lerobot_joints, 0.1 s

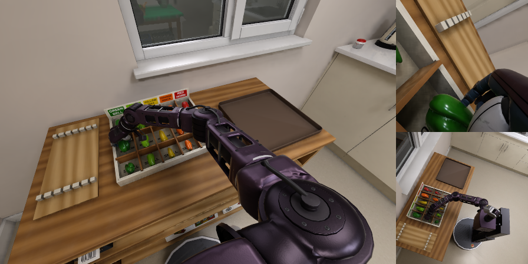R joints 68 20 -79 62 85 -45 -53, 625 -3 56, 32 -5 -95, 17 99 0, 25, tips 13 14 104, 12 66 105, 5 37 56, -9 35 49, -19 34 45. Torso joints 684. Base. Head -34 49. Camera 116 -46 583, 54 -37 -75, -56 -83 0
{"j1.pos": 68.1, "j2.pos": 19.6, "j3.pos": -78.6, "j4.pos": 61.5, "j5.pos": 85.0, "j6.pos": -44.6, "j7.pos": -52.7, "grip.pos": 31, "thumb_x.pos": 12.6, "thumb_y.pos": 14.4, "thumb_z.pos": 104.2, "index_x.pos": 12.4, "index_y.pos": 66.3, "index_z.pos": 105.0, "middle_x.pos": 5.2, "middle_y.pos": 37.5, "middle_z.pos": 55.7, "ring_x.pos": -8.5, "ring_y.pos": 34.8, "ring_z.pos": 49.2, "little_x.pos": -18.5, "little_y.pos": 34.1, "little_z.pos": 45.0, "t1.pos": 684.2, "forward.pos": 0.0, "left.pos": 0.0, "turn_left.pos": 0.0, "pan.pos": -34.4, "tilt.pos": 48.8}

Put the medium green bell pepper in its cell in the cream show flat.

{"j1.pos": 66.7, "j2.pos": 18.8, "j3.pos": -78.6, "j4.pos": 60.1, "j5.pos": 84.3, "j6.pos": -43.2, "j7.pos": -53.0, "grip.pos": 12, "thumb_x.pos": 12.8, "thumb_y.pos": 20.3, "thumb_z.pos": 103.4, "index_x.pos": 12.8, "index_y.pos": 60.9, "index_z.pos": 104.5, "middle_x.pos": 5.2, "middle_y.pos": 37.5, "middle_z.pos": 55.8, "ring_x.pos": -8.6, "ring_y.pos": 34.8, "ring_z.pos": 49.2, "little_x.pos": -18.3, "little_y.pos": 34.1, "little_z.pos": 45.1, "t1.pos": 684.2, "forward.pos": -0.1, "left.pos": -0.2, "turn_left.pos": 0.0, "pan.pos": -34.4, "tilt.pos": 48.8}
